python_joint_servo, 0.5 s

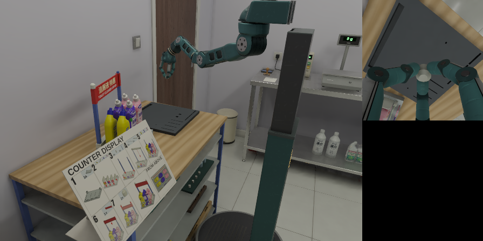R joints 32 62 48 29 -72 142, 667 -294 257, 12 1 -99, -99 -12 -12, 14, tips 0 -13 151, 14 8 152, -15 9 151. Torso joints 764. Base. Camera -186 1234 718, 40 -82 -41, -90 -44 2
arm.servo_j([0.559, 1.089, 0.831, 0.501, -1.264, 2.474])
arm.gripper.move(0.014)
arm.move_thumb(0.000, -0.013, 0.151)
arm.move_index(0.014, 0.008, 0.152)
arm.move_middle(-0.015, 0.009, 0.151)
torso.move(0.764)
base.move(0.000, 0.000, 0.000)

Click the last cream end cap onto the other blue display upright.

arm.servo_j([0.559, 1.087, 0.825, 0.502, -1.257, 2.470])
arm.gripper.move(0.035)
arm.move_thumb(-0.001, 0.018, 0.130)
arm.move_index(-0.027, -0.012, 0.113)
arm.move_middle(0.026, -0.014, 0.111)
torso.move(0.810)
